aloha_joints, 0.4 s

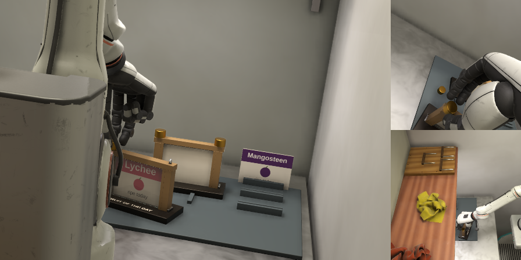R joints -12 2 124 -50 27 53, 600 71 150, 3 -1 -100, 97 -23 3, 28, tips 21 42 177, 33 91 178, 9 92 178, -14 57 92, -31 56 83. Torso joints 555. Base. Camera -702 -246 563, 96 11 -27, 14 -98 12
[-0.207, 0.032, 2.170, -0.866, 0.472, 0.927, 0.21, 0.021, 0.042, 0.177, 0.033, 0.091, 0.178, 0.009, 0.092, 0.178, -0.014, 0.057, 0.092, -0.031, 0.056, 0.083, 0.555, 0.000, 0.000, 0.000]

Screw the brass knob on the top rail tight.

[-0.137, 0.016, 2.192, -0.483, 0.318, 0.446, 0.21, 0.021, 0.042, 0.176, 0.034, 0.091, 0.178, 0.009, 0.092, 0.178, -0.014, 0.057, 0.094, -0.030, 0.055, 0.085, 0.555, 0.000, 0.000, 0.000]
